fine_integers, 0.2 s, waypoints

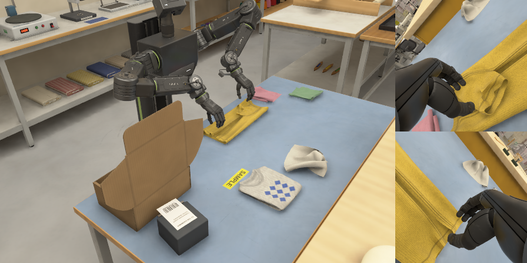R 469 -158 73, 4 0 -100, 98 20 4, 32, tips 13 17 104, 17 62 105, 3 61 105, -10 62 102, -23 64 91. L 442 103 79, 1 0 -100, -100 -3 -1, 32, tips 13 -17 104, 17 -62 106, 3 -61 105, -11 -62 102, -23 -64 91. Base. Camera 1276 -1188 882, -56 63 -55, 76 65 -4
46878,-15831,7306,19627,24091,375,3195,1277,1709,10422,1728,6180,10549,341,6147,10546,-1041,6208,10206,-2335,6404,9145,44209,10280,7852,-22515,21759,-127,3178,1295,-1700,10442,1724,-6155,10558,323,-6119,10507,-1063,-6177,10189,-2349,-6363,9150,0,0,0

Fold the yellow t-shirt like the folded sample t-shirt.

46686,-14621,9042,18695,25109,145,3235,1276,1717,10423,1725,6175,10551,344,6152,10542,-1004,6145,10172,-2328,6410,9142,44983,12550,9493,-21192,23145,-24,3182,1291,-1709,10442,1710,-6219,10542,321,-6125,10504,-1049,-6167,10243,-2342,-6369,9147,-8,3,1
